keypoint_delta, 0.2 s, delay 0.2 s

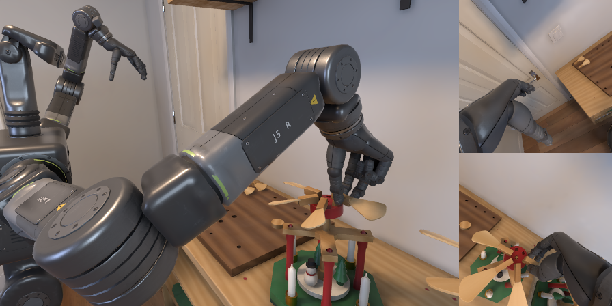R 189 201 424, -6 100 3, 87 4 49, 8, tips 16 34 125, 25 56 126, 6 57 126, -10 43 56, -22 42 51. L -377 -16 1043, 0 100 0, -86 0 -52, 96, tips 15 12 123, 21 -106 124, 4 -106 125, -13 -107 122, -28 -104 102. Base. Camera 437, -1 27 96, 100 4 0

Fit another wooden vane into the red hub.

R501502500506501503493500496t502512497i498491497m500496497r500500500l501499500 L500500500 B500500500
